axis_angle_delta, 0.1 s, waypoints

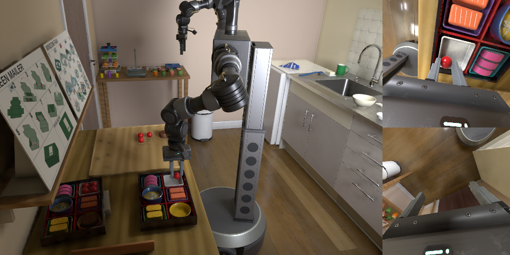R 365 -482 348, 0 0 -100, 0 100 0, 110. L 242 560 52, 0 0 -100, 96 29 0, 28. Base. Camera 79 1567 753, 9 -90 -43, -99 -11 2

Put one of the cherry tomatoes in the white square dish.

right position: 0.1 0.0 -0.1
left position: -0.1 -0.1 -0.5; rotation: -0.96 -0.28 0.04 0.3; gripper: 2.6
base: 0.0 0.0 0.0
